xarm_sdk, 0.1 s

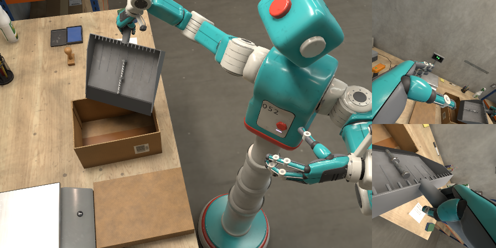R 40 -527 1245, -33 -1 -95, 58 -79 -19, 5, tips 12 22 83, 17 50 86, 3 25 70, -5 20 58, -13 24 60. L 333 66 1508, -27 -95 -16, -96 27 4, 63, tips 10 8 81, 14 -69 82, 3 -70 83, -8 -70 80, -19 -69 68. Camera 649 78 1958, -48 -30 -82, -55 83 1
right.set_servo_cartesian([40.0, -527.5, 1245.4, -168.7, 15.4, 39.0])
right.set_gripper_position(70)
right.move_thumb(11.7, 22.1, 82.6)
right.move_index(16.8, 49.5, 85.5)
right.move_middle(3.4, 24.8, 69.7)
right.move_ring(-5.1, 20.3, 57.8)
right.move_little(-13.0, 23.7, 59.5)
left.set_servo_cartesian([333.0, 66.1, 1508.4, 165.8, -80.4, -91.6])
left.set_gripper_position(850)
left.move_thumb(9.9, 7.6, 81.3)
left.move_index(13.9, -69.4, 82.1)
left.move_middle(2.6, -69.7, 82.7)
left.move_ring(-8.3, -70.2, 80.2)
left.move_little(-18.6, -68.6, 67.6)

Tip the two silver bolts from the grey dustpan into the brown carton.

right.set_servo_cartesian([56.7, -523.6, 1258.9, -166.8, 19.4, 39.5])
right.set_gripper_position(0)
right.move_thumb(9.2, 30.9, 80.4)
right.move_index(16.1, 43.0, 84.5)
right.move_middle(3.5, 22.5, 67.5)
right.move_ring(-4.2, 19.0, 50.5)
right.move_little(-12.5, 24.3, 60.2)
left.set_servo_cartesian([333.1, 65.9, 1508.5, 166.1, -80.5, -92.0])
